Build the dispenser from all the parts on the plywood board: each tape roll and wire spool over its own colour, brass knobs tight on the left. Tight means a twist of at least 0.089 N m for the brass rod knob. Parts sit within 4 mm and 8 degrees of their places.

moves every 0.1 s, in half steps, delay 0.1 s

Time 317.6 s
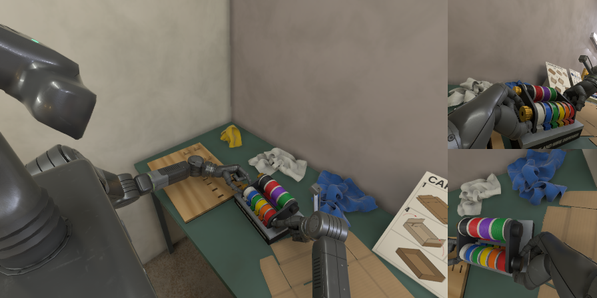C537 R546665370434562543575550543021t515521624i516569625m507545563r490543556l478542551e542638259 L520665412554548431416526452020t515477625i515430626m507455563r490458556l478459551e415633390

R488492490552500412500 L508498504450498588500t500503500m500502507r500501504l500501503
R486494490552500414500i500501500m500499505r500499502l500499501 L506500504452498588500m500502507r500503505l501502506
R486496492550500418500i499502500m500498507r500498506l501497503 L506502504454498584500m500500506r500501505
R486498492542500430500m500498507r500498504l501498506 L506502502460500572500m500500505r500500504l500500503
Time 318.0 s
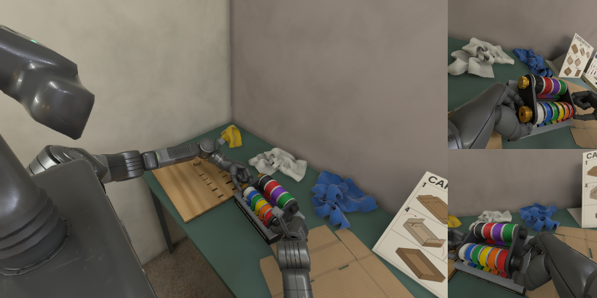C537 R545665369474570567586485549023t515520624i516571625m507544565r490543557l478542551e527648245 L520666412526545415420460455024t514480625i515426626m507457570r490460561l479460556e426620401

R490502492532500446500m499500506r500498507l501499504 L506500500470500554500m500500502r500499503l500500502
R496504494518500468500i500501500m499500504l500500502 L502496498484500532500m500500502r500500502l500500502
Rm500500502r500499505l500500502 Lr500500502
Rt500501500m500500502r500500502 Li500501500
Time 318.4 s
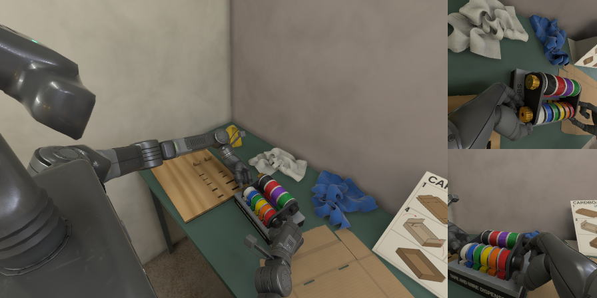C537 R545665369495561579575450544023t515520624i515573625m506543573r490540564l478540556e513653243 L520665413513536407439430464024t514480625i515426626m507457573r490460565l478461559e437615403

hold
Rl500500502
hold
Rl501500501
Rl501500501 L502500496
hold
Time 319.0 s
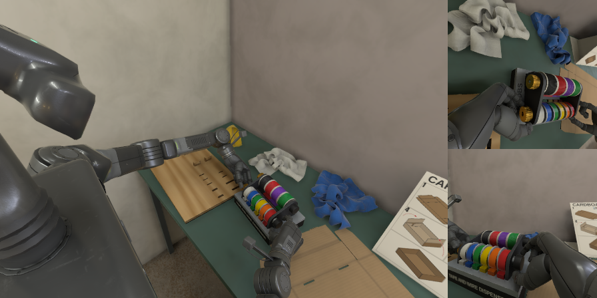C537 R545665369495561579575450543023t515521624i515573625m506543574r490540566l479540559e513653243 L521665413513536408439430464024t514480625i515427626m507457574r490459566l478461559e437615403

hold
Li500499500
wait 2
Rt500505500i500496500 Lt501494500i500506500
hold
Rt500505500 Lt500494500i500507500
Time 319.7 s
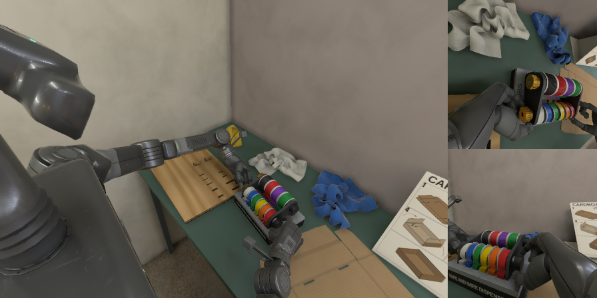C537 R545665369495561579575450543020t515523624i515572625m506543574r490540566l479540560e513653243 L521666412513536408439430464020t515478625i515430626m507457574r490459566l478461559e437615402

Rt500504500i500496500 Lt500500499i500507500
Rt500499500 Lt501493498i501507498
Rt500503499i500498500 Lt501486497i502513496m500500497r500500497l501500498
Rt501510497i501493498m500501498r500500499l500500498 Lt502480495i503518494
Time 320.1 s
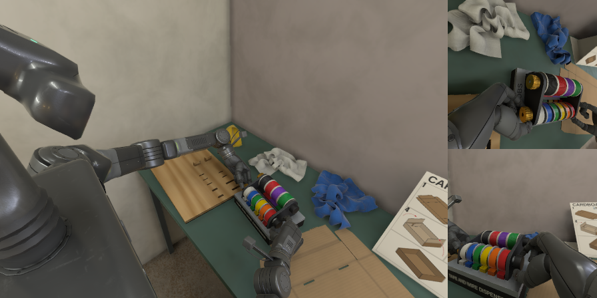C537 R545665369495561579575450543017t515524625i515570625m506543574r490540566l479540560e513653243 L521666412513536408439430464017t515477624i515434626m507457573r490459565l478461559e438615402

Rt502517496i502487497m500500497r500500497 L500496498m500500497r500500497l501500497
R500496498496500508500t502518496i502485496m500500497l501500497 L500496498504500492500t501481495m500500497r500500497
R504494500486500528500t501517496i502484496m500500497r500500497 L498494498514500472500m500500497l501500498
R508494504472500550500m500500497r500500497l501500498e604460514 L496494496528500450500m500500497r500500497l500500498e420524496
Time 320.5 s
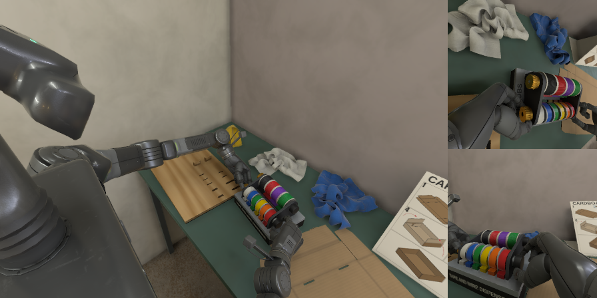C537 R545665369491564577578457545015t515527624i516569625m506543570r490540563l479540557e517652243 L521666412515538409434435462016t515476624i515434626m507457569r490460561l479460556e434617402

R512496504460500570500m500500497r500500497l500500498e624444532 L494492494540500430500m500500497l500500498
R512500504452500582500t503518495m500500497r500500497l500500498e616436548 L494492492546500418500m500500497r500499497l500500498
R514502504448500586500 L492494492548500414500
R514504504448498588500i501487496m500500497r500501497l500501498 L492496492550500412500m500500497r500499498l500499498
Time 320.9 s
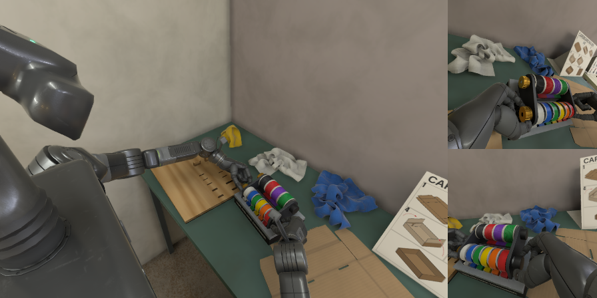C537 R545665369456570557586514549015t514525625i516567625m506544567r490540559l479540554e539641251 L520665412538550422414489451015t515475624i515434626m507456566r490459558l479460553e417626397

R512506504448498588500 L492498492550500412500
R510506504452498582500 L492500494546498418500
R506506502462500566500m500501498r499501499l500501498 L492500494536498434500i503518494m500499499r500499499l500499499
R504504500474500544500 L494500494526500456500
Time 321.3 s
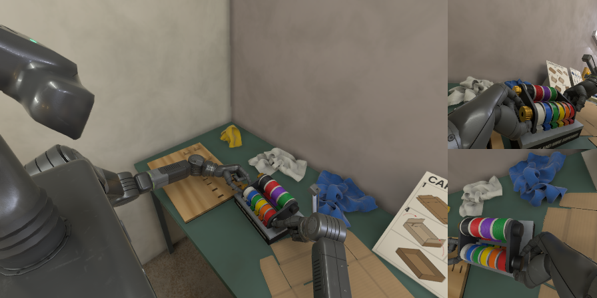C537 R546665370423551537563569536015t514525625i515567624m506544564r490541557l478541552e545632266 L520665412564544437424548456016t515475624i515434626m507456563r490458557l478459552e417640382

R502502498486500522500 L498500496514500478500
Ri502488497m500501499r500501499 L498498496r499499499
hold
hold
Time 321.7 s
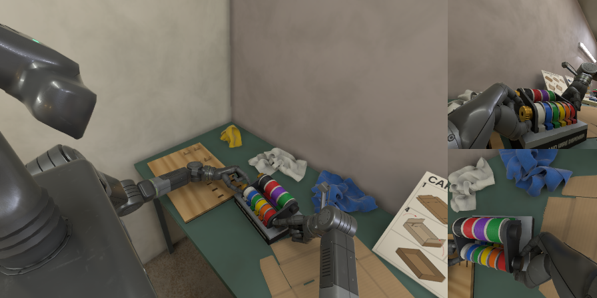C537 R546665370418545534556577532016t514525625i516567625m506545563r490542556l478542551e546631270 L520665412569541440430558458016t515475624i515434626m507456563r490457556l478459551e419642379

hold
Rt503516496i501490498r500501500 Lt502486497i502515496
R500498498504500494500t501506499i500496499 L500498498496502506500t501495499i501506499
R498496496512500480500t500499500i500501500r500499500 L502498498488502522500t500501500i500499500
R496496494522500460500t500499500i500501500r500499500 L502496500478502540500t500501500i500499500
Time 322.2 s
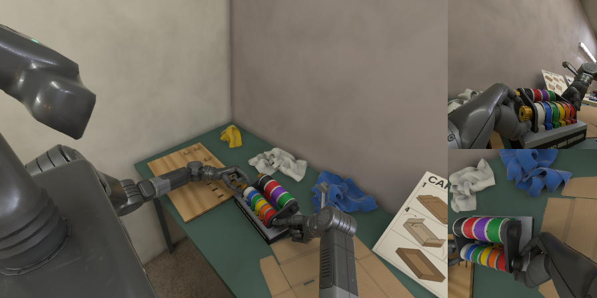C537 R546665370420549536560573534018t515524625i516568625m506545563r490542556l478542551e546632268 L520665412566542438426552457017t515476624i515432626m507456563r490457556l478459551e418641381

R494494492536500438500t500499500i501502500 L506494500466502562500t500502500i500499500e468446564
R490492492546500424500t499499500i500502500 L508494500456500576500t500502500i500498500
R486492492550500416500t499498500i500502500 L508496502452500586500t500504500i500495500m500500501r500500501l500500501
R486492492552500414500 L508500502450498588500i500494499m500501506r500502504
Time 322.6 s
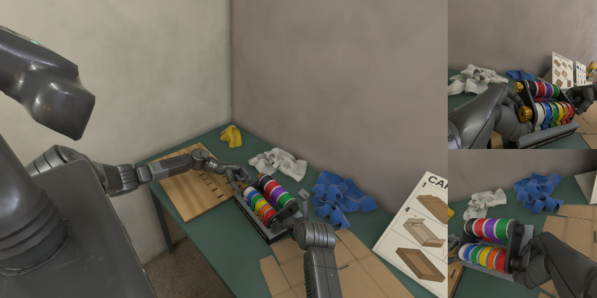C537 R546665369448568552584527548022t514521625i516570625m506545563r490542556l478542551e542639254 L520665412543549425413501451021t515479624i515430626m507456563r490457556l478459551e415629394

R486494492552500414500m500500501 L508502504450498588500t500501500r500501503l501502505
R484496492550500416500i499501500m500499505r500498503l501498503 L506502504454498584500m499500506r500502506l501501503
R484498492542500430500t500500499i499502500m500499506r500499506l500498505e372560468 L506498504462500570500i500500501m499500506l501503504
R488500492532500446500t501500500m500500506l500499504 L504498500470500554500i500501500r500500504l501502503
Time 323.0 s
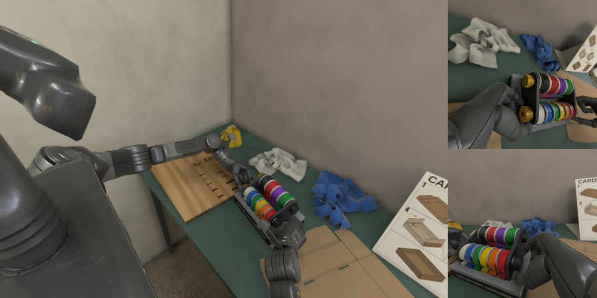C537 R545664369486566574581465547023t514520625i515571625m506544567r490540559l479540554e523650244 L521666413518540410430442459024t515480624i515425625m506456571r490460562l478460556e431617402

R494502494520500468500t501500500i500502501m500500506r500500503l500500502 L502498498482500532500i500502500m500500503r500500502
Rm500499505r500500502l501500502 Lr500500502
Rm500499504r500500502 Lm500500501r500500502l500499501
Rr500500502l500500502
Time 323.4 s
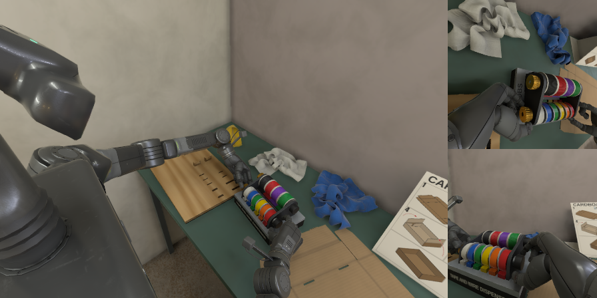C537 R544665369495561579575450543023t515520625i515573626m506543573r490540563l479539557e513653243 L521666413513535407439429465023t515480624i515427625m506457574r490460565l479462558e438615403

Rr500500502l500500502 Ll500499501
Rt500506500i500493500r500500502l500500502 Lt500495500i499504500
Li500504500
Rt500506500i500493500 Li500504500
Rt500505500i500498499 Lt500501500i500505500
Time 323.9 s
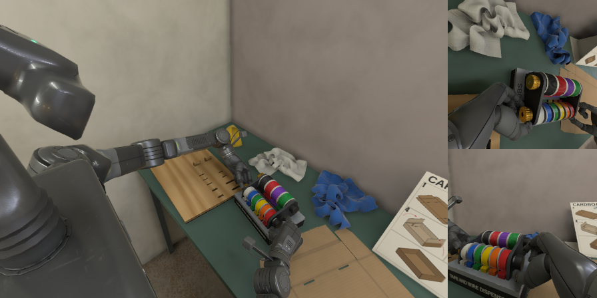C537 R544665369495561579575450543017t515525625i515570626m506543574r490540566l478539559e513653243 L521666413513535407439429465019t515477624i515430625m506457574r490460566l479461559e438615403

Rt500505499i500492498
Rt501511497i502485496m500500497r500500497l501500498 Li500505500
Rt502517495i503479494 Lt501494499i501505499
R500498496m500500497r500500497l501500497 Lt501487497i501510497m500500497r500500497l500500498
Rt501517495m500500497r500500497 Lt501481496i502516495l501500497
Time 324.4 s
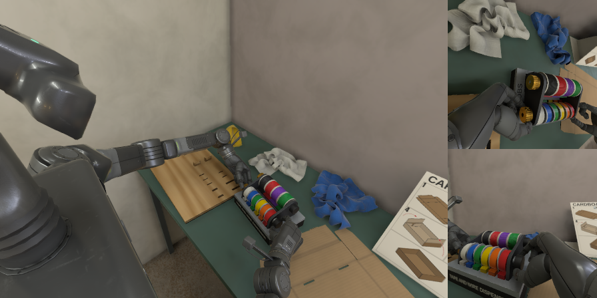C537 R544665369495561579575450543015t515526624i515568626m506543571r490540563l479540557e513653243 L521666413513535407439429465018t515478624i515433625m506457574r490460566l479461559e438615403

Rm500500497r500500497l500500498 Lm500500497r500500497
R502496498494500508500m500500497r500500497l500500498 L498496498506500492500t502482496i503516495m500500497r500500497l501499497
R504494500484500526500 L498496496516500472500m500500497
R508494502472500550500m500500497r500501497l500501498 L496494496528500450500m500500497r500500497l500500498e422524496
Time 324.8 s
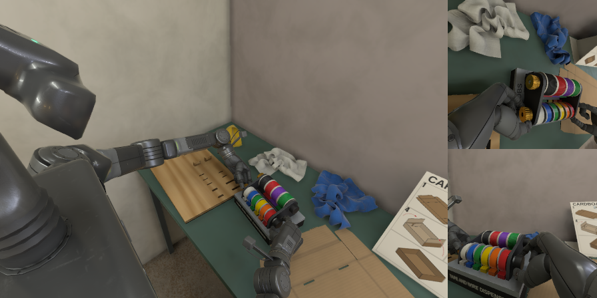C537 R545665369493563578577454544015t515526624i515568626m506544568r490540560l479540555e518652244 L521666412514537408436432463016t515476624i516434625m506457570r490460562l479460555e434616403

R510496504460500570500 L494494494540500430500m500500497r500499497l500500498
R512498504452500582500m500500497l500501498 L492494492546500418500
R512502504448500586500i502483495r499501498l500501498 L492494492548500414500m500500497r500499497l500499498
R512504504448498588500 L492496492550500412500
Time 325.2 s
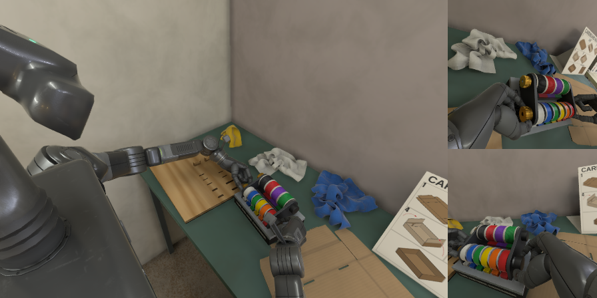C537 R545665370461570560587506549015t515525624i515566625m507544565r490541558l479541552e537642252 L520665412534549420415480452015t515475624i516433625m506457566r490459559l479460553e417625397

R512506504448498588500t502519495m500501499r500501499l500501499 L492498492550500412500
R510506502452500582500 L492500492546498418500t501484496i502517495m500499498r500499499l500499499
R508506500462500566500m500501499r500502499 L494502494538498434500
R504504500474500544500 L494500494526498456500
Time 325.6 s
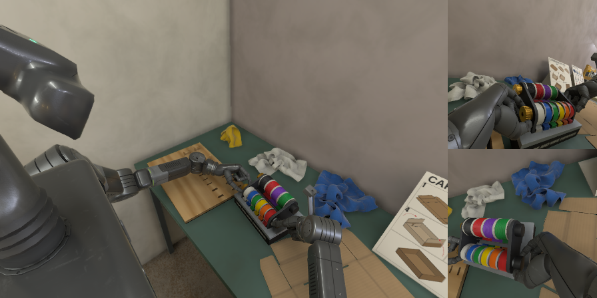C537 R546665370425554539566565538016t515525624i515566625m507544563r490542556l478542551e544633267 L520665412562545436422543455016t515475624i516433625m506456564r490458557l478459551e417640382

R502502498488500520500 L496500496512500478500
R500500498496500506500
hold
hold
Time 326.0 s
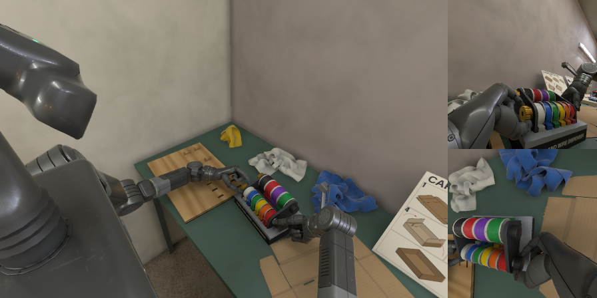C537 R546665370418545535556577532016t515525624i515566625m507545563r490543556l478542551e545631270 L520665412569540439430557458016t515475624i516433625m506456563r490458556l478459551e419642380

R500498496t501515496i502486496 L500498498500500502500t501487497i502514496r500499499
R500498496504500494500t501506499i501495499 L500498498498500506500t500495499i500505499
R498496496512500478500t500499500i500501500 L502496498490500520500t500501500i500499500r500501500
R496494494522500460500t500499500 L502496500478500540500t500501500i500499500r500501501e470468540
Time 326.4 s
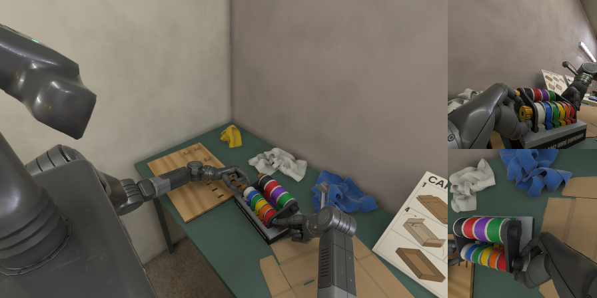C537 R546665370420549536560572534018t516523625i515567625m507545563r490543556l478542551e545632268 L520665412566542438427552457017t515476624i515432625m506456563r490457556l478459551e418641381

R494494492534500440500t500499500i500502500 L506494500466502562500t500502500i500499500
R492492492544500424500t499498500i500502500 L508494500456502576500t500502500i500498500
R488492492550500416500t499497500i500505500m500500501r500499501l500500501 L510496502452500584500t500504500i500497500
R486492490552500414500m500499505r500498504l501498503 L508498502450498586500t500503500
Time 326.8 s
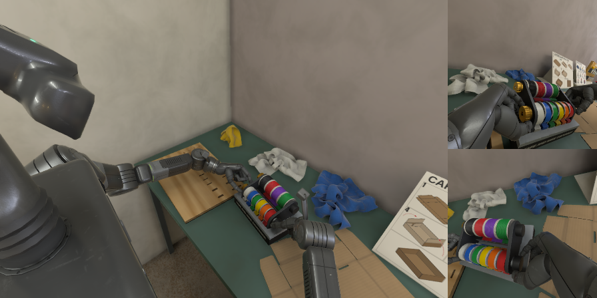C537 R546665369449569551584527548022t515521625i515570625m507545563r490543556l478542551e540639255 L520665412543549425413501451021t515478624i515429625m506456563r490458557l478459551e415628394

R486494490552500414500m500498507l501497504 L508500504452498588500i500497500
R486496492550500416500t500501500m500499507r500498506l500499504 L506502504454498586500
R486498494542500430500t500501500m500500506r500500504l500500503 L506500502462500570500m500501503r500501502l500501501
R490502494532500446500r500500504l500500503 L504498500470500554500m500500506r500500504l500501503
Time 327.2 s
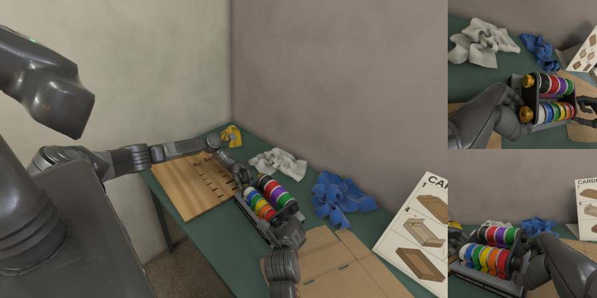C537 R545664369486566573581465547023t515520625i515573625m507543571r490541562l478540556e523650244 L521666413518541410430442459024t515480624i515427625m506456564r490458557l478459551e431617403

R494502494520500468500m500500503r500500502 L502498498482500532500m500500507r500501503l501503504
Rr500500502l500500502 Lm500500506r500501506l501501505
R500498498r500500502 Lm500500505
Ll500500503
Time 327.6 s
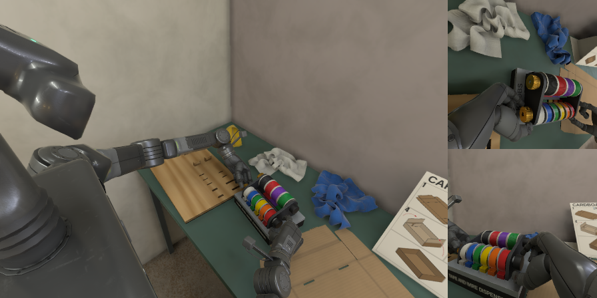C537 R545665369495561579575450543023t515520625i515573625m507543574r490541565l478540559e514653243 L521666413513535407439429464024t515480624i516427625m506456572r490460564l479461557e438615403

Rr500499501 Li499500500r500500502
Rt500506500i500495500l501499501 Lt500495500i499504500m500500501r500500502l500500502
Lm500500501
Rt500506500i500495500 Li500505500
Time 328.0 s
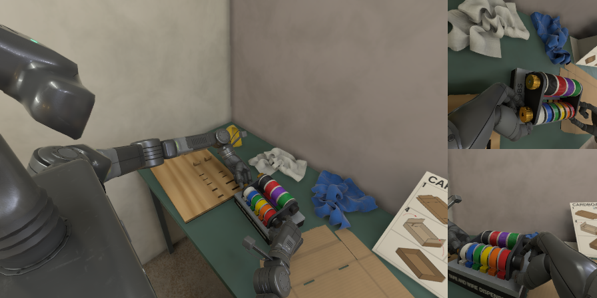C537 R545665369495561579575450543018t515524625i515570626m507543574r490540566l479539560e514653243 L521666412513536407439430464020t515478624i515430625m506456574r490460566l478461559e438615403

Rt500502500 Lt500501500i500505500
Rt500506498i501493498m500501499l500500499 Li500505500
Rt501512497i502487497m500500497r500500497l500500498 Lt500498500i500502500
Rt501518495i502482495l501500497 Lt500490499i501508498m500500499r500500498l501500499
Ri502483495m500500497r500500497 Lt501484497i502514496m500500497r500500497l501500497
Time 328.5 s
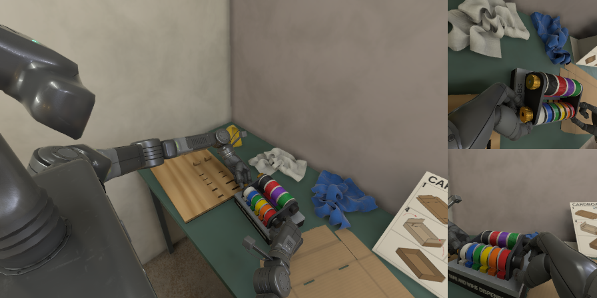C537 R545665369495561579575450543015t515526624i515568625m507543572r490540564l479539558e514653243 L521666413513536407439430464018t515478625i515433626m506456574r490460566l478461559e438615403

R500496498496500508500m500500497r500500497l501501497 L500496496504500492500t501482496i502516495
R504494500486500526500m500500497r500500497e568476502 L498496496516500472500t502481495i503518494m500500497r500500497l501500497e454510502
R508494502472500548500t502517495m500500497r500500497l500500498 L496494496528500450500m500500497r500500497l500500498
R512496502460500568500m500500497r500500497l500500498 L494494494540500434500i503517495m500500497l500500498
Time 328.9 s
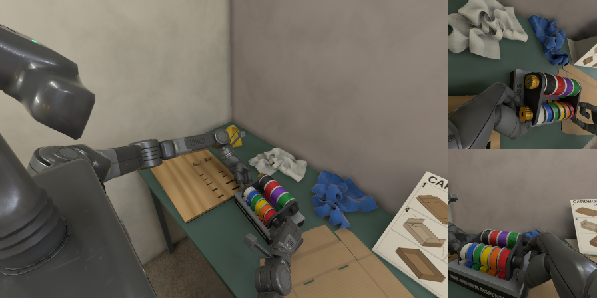C537 R545665369488565575580461546015t514526624i515567625m507543569r490540561l479540555e524649244 L521666412517540410431440460016t515476625i515434625m506456570r491460562l479461556e430617403

R512498502454500578500 L494492492544500422500t501482495m500500497r500500497l500500498
R512502504450498584500i502485496m500500497r500501498l500501498 L492494492548500416500
R512504504448498586500 L492496492548500412500m500500497r500500497l500499498
R514506502448498588500 L492498492548500412500
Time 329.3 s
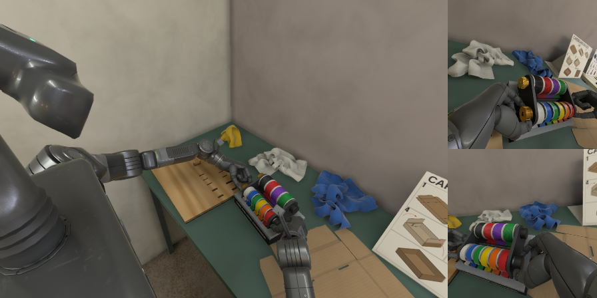C537 R545665370452569554585521548015t515525624i515567625m507543565r491540558l479540553e542638255 L520665412541550424413496451015t516475624i515434625m507456567r491460559l479461554e415629394

R512506502452500582500m500501498r499501499l500501499 L492500492546498418500m500500497r499499498l500499498
R508506502462500566500 L494500494538498434500
R506502500474500546500 L494500494526500454500e526532462
R502500498486500524500r500501499l500501499 L496500494514500476500m500499499r500499499l500499499
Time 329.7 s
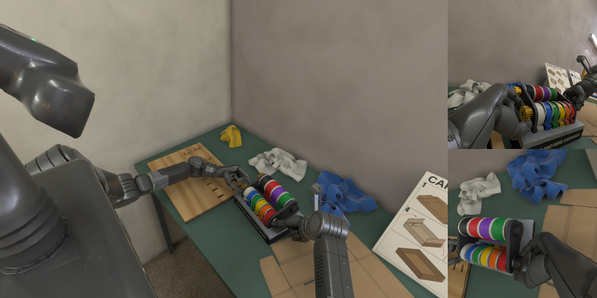C537 R546665370421550536561571535016t515525624i515566625m507544563r490541557l478541552e546631268 L520665412566543438426551457015t516475624i515434626m507456564r490459557l479459551e418641381

L498498496
Rt503520495m500501500r500502499
R502500498500500500500 Lr500498499
hold
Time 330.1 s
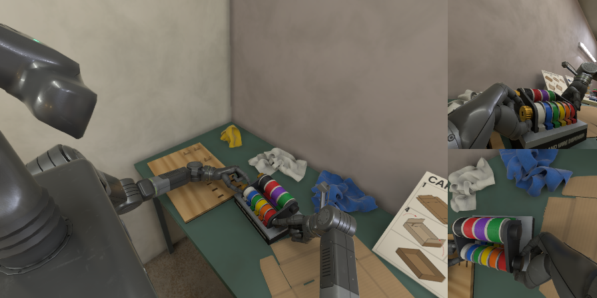C537 R546665370418546534556576532016t515525624i515567625m507545563r490543556l478542551e546630269 L520665412569541440429558459016t516475624i515433626m507455563r490458556l478458551e418641380

Rt502518495
Rt502516496i502488497 Lt501486497i502516496
R500498496t501507499i501495499 Lt500494499i501507499
R500498496502500496500t500499500i500501500 L500498498498502504500t500501500i501500500
R500496496510500482500i500501500 L502498498490502518500t500501500i500499500
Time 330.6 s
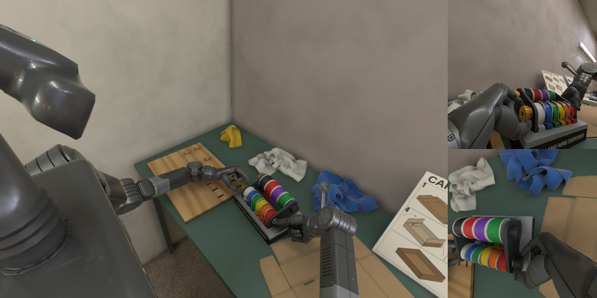C537 R546665370418546534556576532017t515524625i515567625m507545563r490543556l478542551e546630269 L520665412569541440429557458017t515475624i515432626m507455563r490457556l478458551e418641380

R498496496520500466500t500498500i500502500 L504496498480500536500t500502500i500499500
R494494494532500444500t500499500i500502500 L506494500468500556500t500502500i500498500
R488492492542500426500t500498500i500503500 L508494500458502574500t500504500i500496500m500500501r500501501
R486492490550500416500t499498500 L508496502452502584500i500495499m500501505r500502503l500501501e506412588
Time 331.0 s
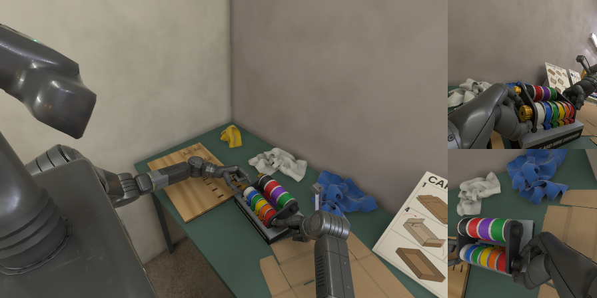C537 R546665370433561542574553542022t516521625i515569625m507545563r490543556l478542551e544635259 L520665412556547432417529452020t515478624i515430626m507455563r490457556l478458551e414633390

R484492490552500414500t499498499 L508498502450500588500t500502500i500495499m500500506r500503504l500502505
R486494492552500414500t500499500i500502500m500499504r500498503l500498503 L508500504452498588500m500500506r500501506l500501504
R484494492552500416500t500501500m500498507r500497504l500499503e388568446 L508500504454498586500i500499500m500500506r500501504l501501506
R486498492544500428500m500498507r500498506l500499503e372564464 L506502504460498574500i500501500m500501505r500500503
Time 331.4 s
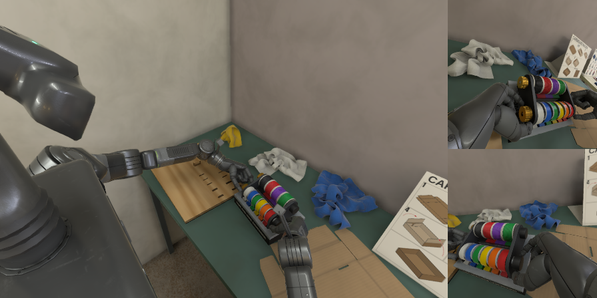C537 R545665369472571565586488549024t515519624i515572625m507545565r490542558l478541552e531646246 L521666412527546415419463454025t515480624i515425625m507456570r490460561l478460555e425618402

R488502492534500442500i500501500m499500506l501498504e378550480 L502500500468500558500i500502500r500500502l501501504
R494502494522500464500m499500505 L500498498480500536500r500500502l500500502
R496502496510500484500r500500502l501499503 Lr500500502
Rm500500502r500500502 Lr500500502
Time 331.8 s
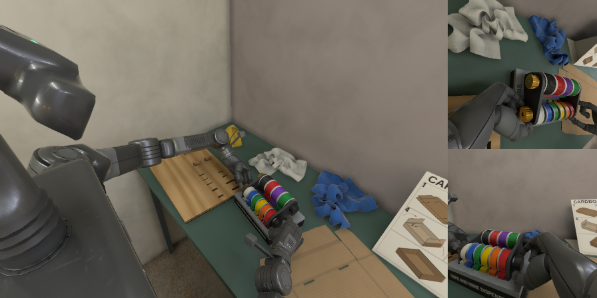C537 R544665369495561579575451544023t515520625i515573625m506543573r490540562l479539557e514653243 L521666412513535407438430465024t515480624i515427625m507457574r490460564l479461559e437614403

Rr500500502l500500502
Rr500500502
Rt500505500i500497500r500500502l500500502 L500498498500500500500t500496500i500503500
Rt500506500i500496500 Lt500495500i500504500
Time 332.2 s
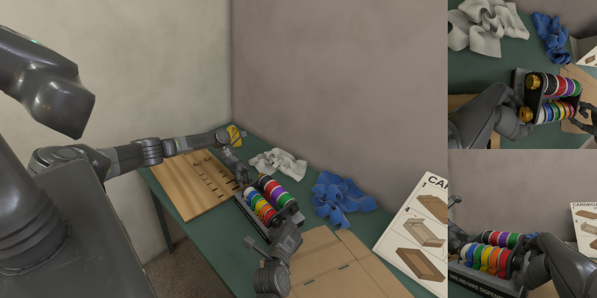C537 R544665369495561579575450543022t515521625i515573625m506543574r490540565l478539559e514653243 L521666413513535407439429465023t515480624i515428625m507457574r490460566l479461559e437614403

hold
Rt500505500i500496500 Lt500501500i500504500
Rt500500499i500496500 Lt500501500
Rt500505499i500496499 Li500504500
Rt501511497i501490497m500500497r500500497l500500498 Lt500498500i500501500
Rt501518496i502484496l501500497 Lt501491498i501507498m500500499r500500499l500500499
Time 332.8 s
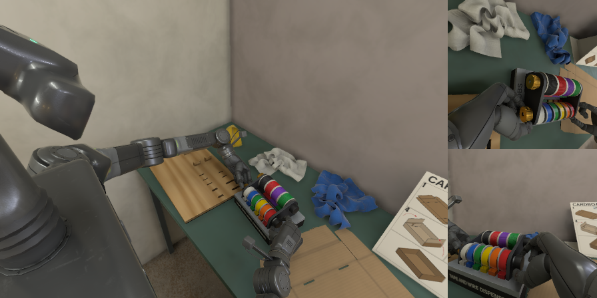C537 R544665369495561579575450543016t515525624i515569625m506543574r490540566l479539560e514653243 L521666413513535407439429465019t515478625i515432625m507457574r490460566l479461559e437614403

Rt501517495m500500497r500500497 Lt501484496i502513496m500500497r500500497l501500497
Rt501517495m500500497r500500497l501501497 Lt501482496i502515496
R502498498498500506500m500500497r500500497 L500498498504500494500i502515496m500500497r500500497
R504496500488500522500i502484496m500500497r500500497l500500498 L500496496514500476500m500500497r500500497l500500498
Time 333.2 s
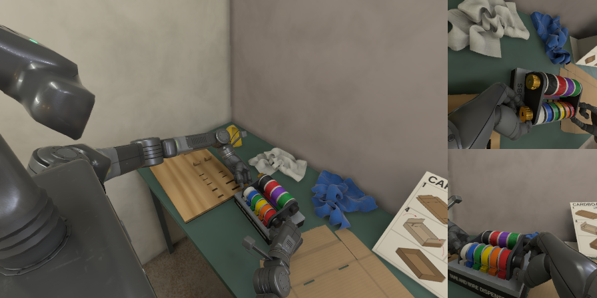C537 R544665369495561579575450543014t515527624i515569625m506543570r490540562l479540556e514653243 L521666412513535407438430465016t515476624i516434625m507456571r490460563l479461557e437614403

R508494502474500544500m500500497r500500497l500500498 L498496496526500456500m500500497l500500498
R512496504462500566500 L494494494538500434500m500500497r500500497l500499498
R514498506452500580500m500500497r500501497l500501498 L494494492546500420500m500500497r500500497l501499498
R514502506448500586500 L492494490550500412500
